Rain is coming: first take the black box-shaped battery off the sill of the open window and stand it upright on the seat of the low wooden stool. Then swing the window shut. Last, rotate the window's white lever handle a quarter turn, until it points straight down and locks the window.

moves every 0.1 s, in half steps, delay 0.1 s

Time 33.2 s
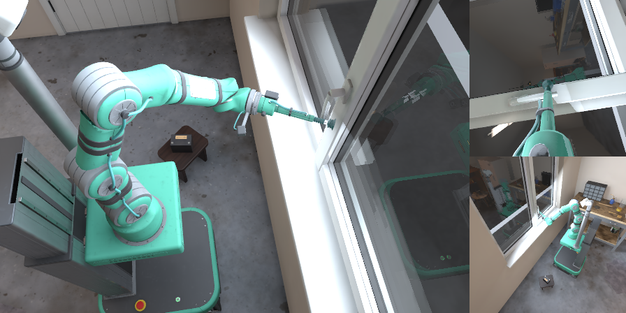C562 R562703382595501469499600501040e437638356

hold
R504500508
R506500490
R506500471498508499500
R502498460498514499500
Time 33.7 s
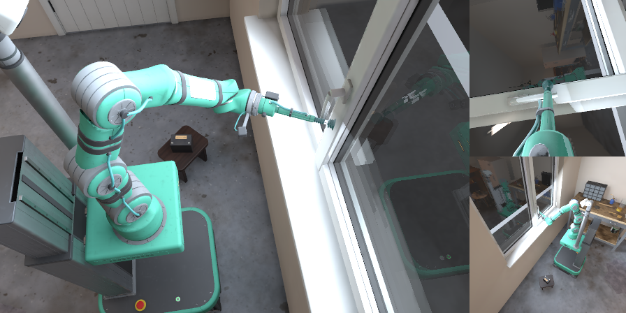C562 R563703381595501470499600500040e437638356

R494498461498518499500
R485498471500518500500
R477498483500520500500
R472498489500522500500
R471500494500522500500
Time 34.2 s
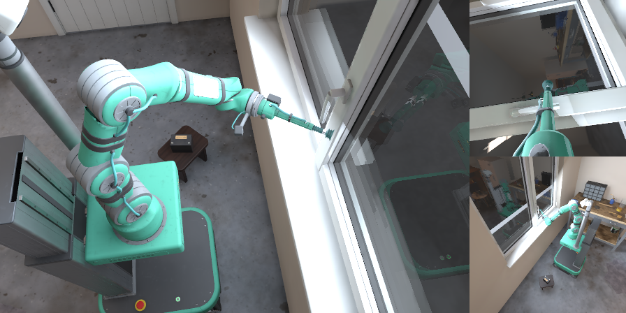C562 R559703373589500454500600500040e438639357

R470498493500524500500
R467498490500524500500
R467498490500524500500
R469498490500520500500
R474500491500514500500
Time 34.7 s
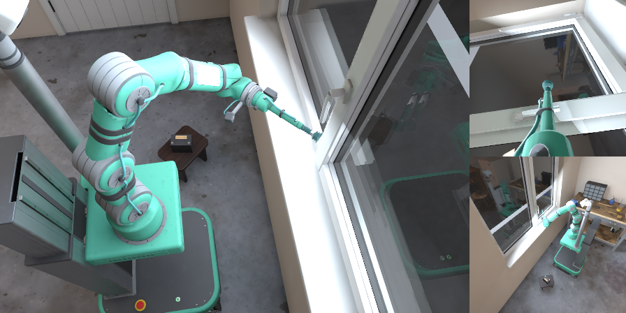C562 R551703371577500437499600500040e442640364

R484498494
R495498496501504498500
hold
hold
hold
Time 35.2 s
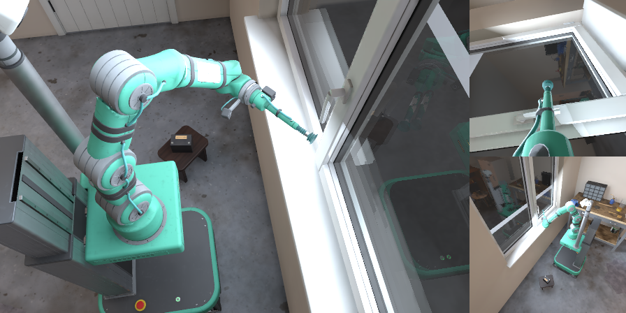C562 R548703370574500433500600500040e442641365

hold
hold
R498500496
hold
hold
R500498500
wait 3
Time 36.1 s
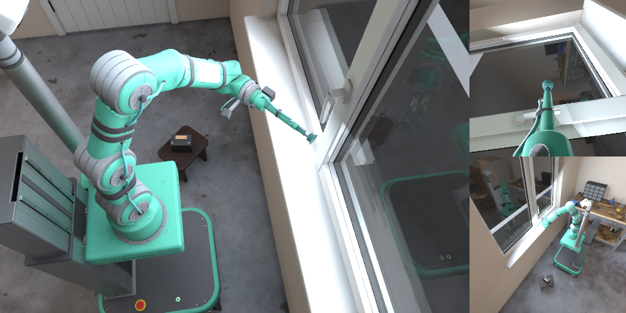C562 R548703370574500433500600500040e442641365

hold
hold
hold
hold
R500498497
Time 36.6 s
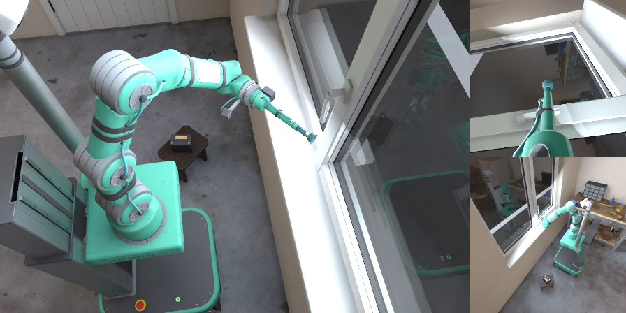C562 R548703370574500433500600500040e442641365

hold
hold
hold
hold
hold
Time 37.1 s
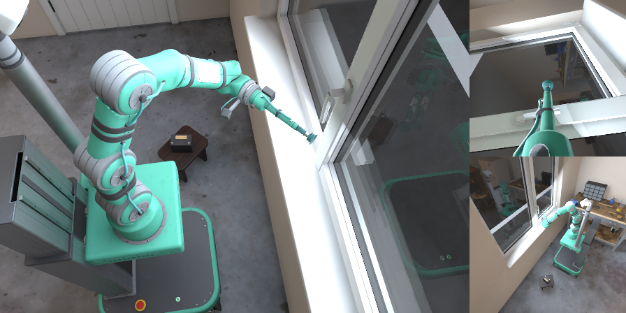C562 R548703370574500433500600500040e442641365

done
